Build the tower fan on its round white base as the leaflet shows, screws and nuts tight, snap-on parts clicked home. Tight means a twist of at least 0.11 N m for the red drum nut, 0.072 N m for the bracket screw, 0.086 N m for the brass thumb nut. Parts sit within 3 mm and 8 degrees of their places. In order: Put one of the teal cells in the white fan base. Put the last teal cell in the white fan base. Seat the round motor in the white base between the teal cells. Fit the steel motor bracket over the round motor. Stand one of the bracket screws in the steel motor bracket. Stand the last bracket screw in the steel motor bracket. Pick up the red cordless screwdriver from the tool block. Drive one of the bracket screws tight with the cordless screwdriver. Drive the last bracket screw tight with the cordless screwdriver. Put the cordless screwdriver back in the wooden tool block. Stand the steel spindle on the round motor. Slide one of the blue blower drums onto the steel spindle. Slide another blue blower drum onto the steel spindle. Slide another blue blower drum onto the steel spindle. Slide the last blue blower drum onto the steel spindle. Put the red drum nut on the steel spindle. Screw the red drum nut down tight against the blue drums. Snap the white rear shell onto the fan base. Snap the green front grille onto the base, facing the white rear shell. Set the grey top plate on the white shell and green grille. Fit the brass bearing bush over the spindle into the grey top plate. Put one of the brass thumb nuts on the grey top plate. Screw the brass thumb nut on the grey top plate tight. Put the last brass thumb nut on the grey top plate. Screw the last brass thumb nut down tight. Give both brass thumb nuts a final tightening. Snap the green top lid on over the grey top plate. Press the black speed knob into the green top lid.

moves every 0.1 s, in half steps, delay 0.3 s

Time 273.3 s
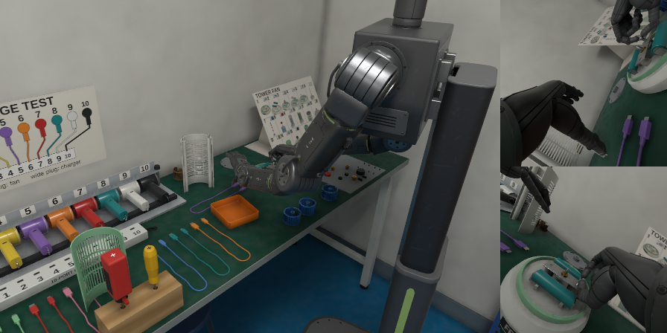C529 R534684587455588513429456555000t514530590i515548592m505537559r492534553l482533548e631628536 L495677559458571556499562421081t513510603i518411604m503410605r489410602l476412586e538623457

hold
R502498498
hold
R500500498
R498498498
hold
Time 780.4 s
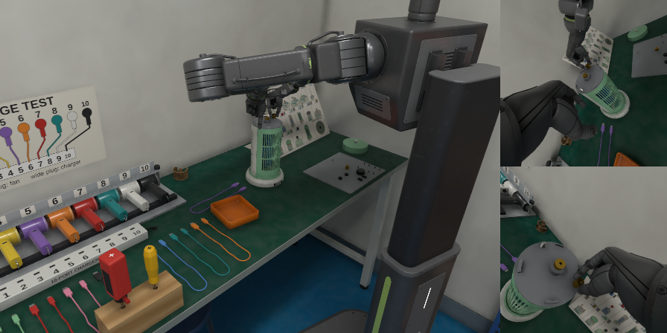C529 R532634591498600500417499556000t504530605i522544606m506537564r492535556l482534550e622563588 L516624546501600501498501400023t513485604i513436605m506463562r492467555l482467550e483563456

Rt507504499i496496498
Rt508504499i496496498
Rt508505498i496495498
Rt508506498
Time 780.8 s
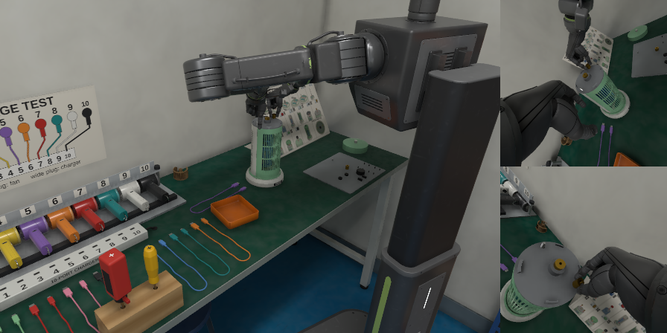C529 R532634591498600499417499556000t505529605i520545606m506537564r492535556l482534550e622563588 L516624546501600501498501400023t513485604i513436605m506463562r492467555l482467550e483563456

hold
Rt504500500i499501500
Rt503497500i499504500
Rt502496500i499505500
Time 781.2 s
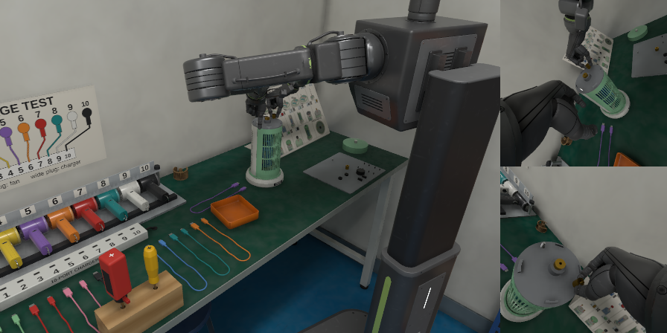C529 R532634591498600499417499556004t511526605i514548606m506537564r492535556l482534550e622563588 L516624546501600501498501400023t513485604i513436605m506463562r492467555l482467550e483563456

Rt498497500i501504500
Rt493500500i506501500
Rt489503500i510497500
Rt490506500i510495500
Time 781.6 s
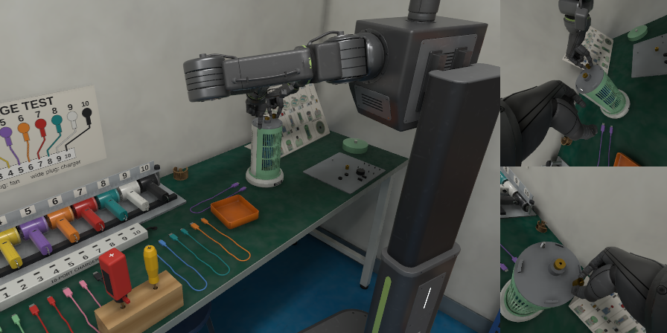C529 R532634591498600500417499556010t514522605i513552606m506537564r492535556l482534550e622563588 L516624546501600501498501400023t513485604i513436605m506463562r492467555l482467550e483563456

Rt495506500i505494500
Rt501507499i499493499
Rt506508499i496492498
Rt506507499i495493498
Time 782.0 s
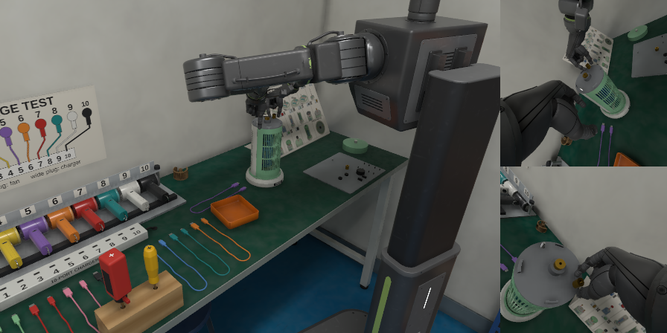C529 R532634591498600499417499556006t502525605i524549607m506537564r492535556l482534550e622563588 L516624546501600501498501400023t513485604i513436605m506463562r492467555l482467550e483563456

Rt506503500i497496499
Ri497496499
Rt506503499i497496498
Rt507504499i497496498
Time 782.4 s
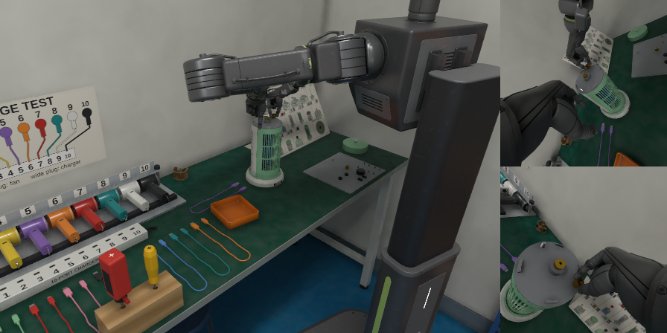C529 R532634591498600499417499556000t504530605i521545606m506537564r492535556l482534550e622563588 L516624546501600501498501400023t513485604i513436605m506463562r492467555l482467550e483563456

Rt507504499i496496498
Rt508505499
Rt508505498i497495498
Rt507506498
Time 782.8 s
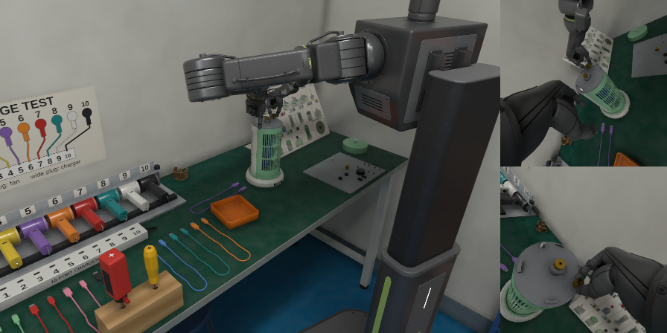C529 R532634591498600499417499556002t506528605i518546606m506537564r492535556l482534550e622563588 L516624546501600501498501400023t513485604i513436605m506463562r492467555l482467550e483563456

Rt506507498i499494498
Rt503498500i498503500
Rt503496500i499505500
Rt501496500
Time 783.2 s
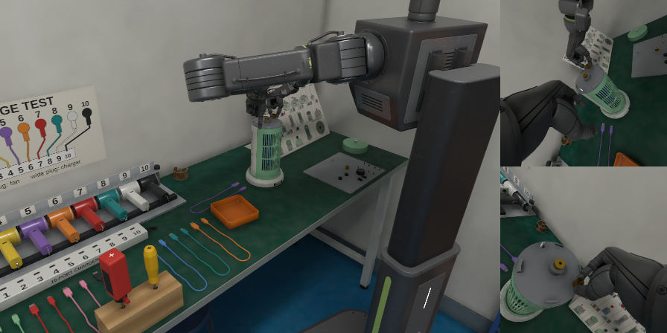C529 R532634591498600500417499556004t511526605i515548606m506537564r492535556l482534550e622563588 L516624546501600501498501400023t513485604i513436605m506463562r492467555l482467550e483563456

Rt495498500i504502500
Rt490502500i508499500
Rt489505500i511496500
Rt493506500i507494500
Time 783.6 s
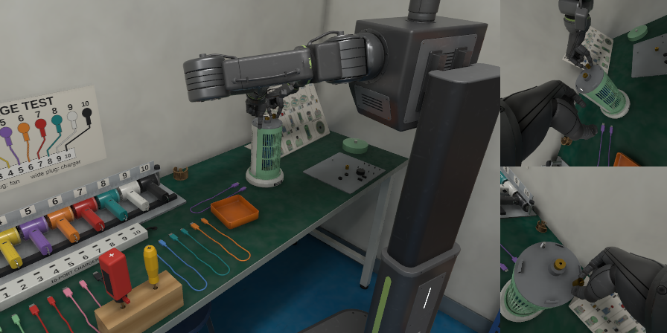C529 R532634591498600500417499556010t514523605i513552606m506537564r492535556l482534550e622563588 L516624546501600501498501400023t513485604i513436605m506463562r492467555l482467550e483563456

Rt499507499i502494499
Rt504507499i497492498
Rt506507499i495492498
Rt506504500i496495499
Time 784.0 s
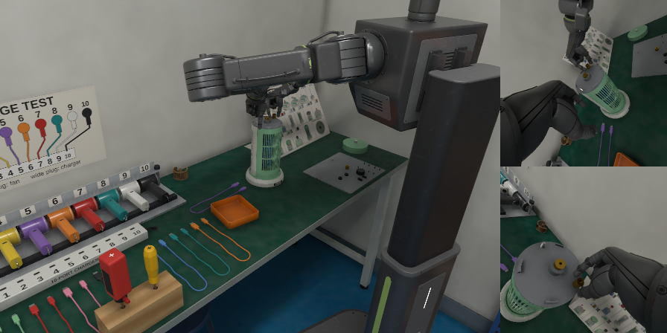C529 R532634591498600499417499556005t502526605i524549606m506537564r492535556l482534550e622563588 L516624546501600501498501400023t513485604i513436605m506463562r492467555l482467550e483563456

Ri497496499
Rt506503500i497496499
Rt507503499i497496498
Rt508503499i496496498
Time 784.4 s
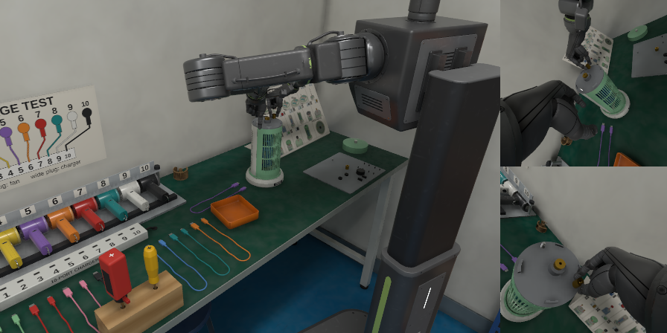C529 R532634591498600499417499556000t504530605i521545606m506537564r492535556l482534550e622563588 L516624546501600501498501400023t513485604i513436605m506463562r492467555l482467550e483563456

Rt508504499i496496498
Rt508505499i496495498
Rt508506498
hold
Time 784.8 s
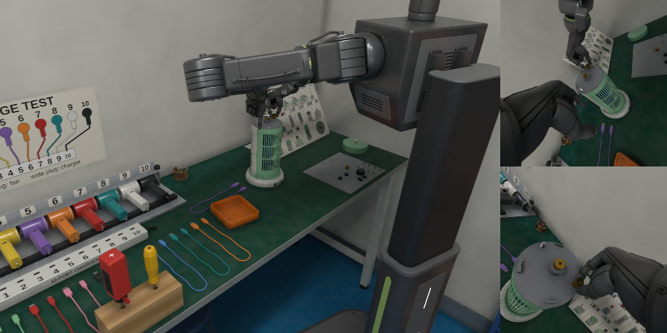C529 R532634591498600500417499556002t506528605i518547606m506537564r492535556l482534550e622563588 L516624546501600501498501400023t513485604i513436605m506463562r492467555l482467550e483563456

Rt505499500i499501500
Rt504496500i499504500
Rt503496500i499505500
Rt498497500i502503500
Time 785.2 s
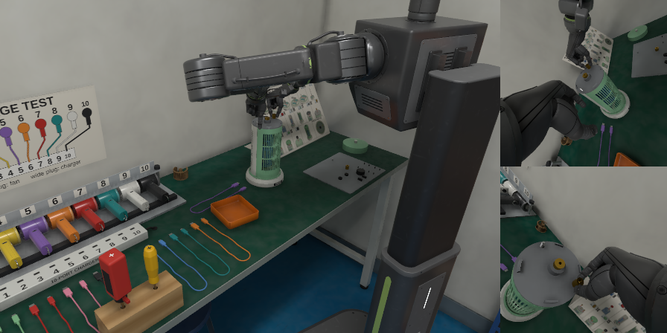C529 R532634591498600500417499556004t510526605i514548606m506537564r492535556l482534550e622563588 L517624546501600501498501400023t513485604i513436605m506463562r492467555l482467550e483563456

Rt492500500i507500500
Rt488504500i510497500
Rt490506500i509495500
Rt496507500i504494500
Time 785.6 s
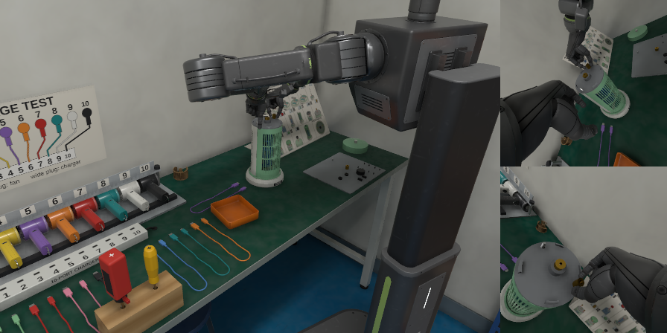C529 R531634591498600500417499556010t513522605i513552606m506537564r492535556l482534550e622563588 L516624545501600501498501400023t513485604i513436605m506463562r492467555l482467550e483563456

Rt503507500i499493499
Rt506508499i495492498
Rt507505499
hold
